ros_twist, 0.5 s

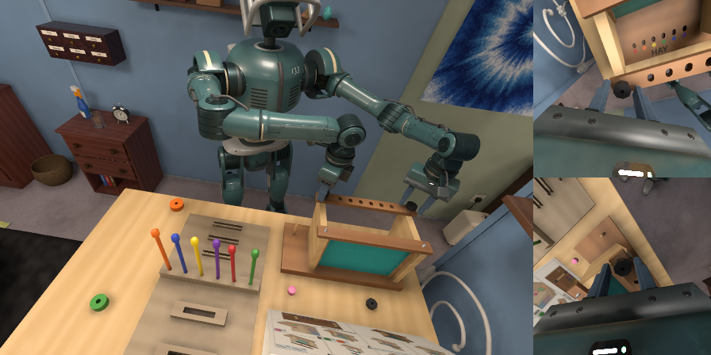R 477 20 222, -2 0 -100, -60 80 1, 41. L 597 243 221, 0 1 -100, -86 -52 0, 41. Base. Camera 845 -351 719, -65 32 -69, 36 93 9

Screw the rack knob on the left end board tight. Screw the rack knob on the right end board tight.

right_twist: {linear: {x: 0.000, y: 0.000, z: 0.000}, angular: {x: 0.00, y: 0.00, z: 0.01}}
right_gripper: {position: 0.001}
left_twist: {linear: {x: 0.000, y: 0.000, z: 0.000}, angular: {x: 0.00, y: 0.00, z: 0.01}}
left_gripper: {position: 0.001}
cmd_vel: {linear: {x: 0.000, y: 0.000}, angular: {z: 0.000}}
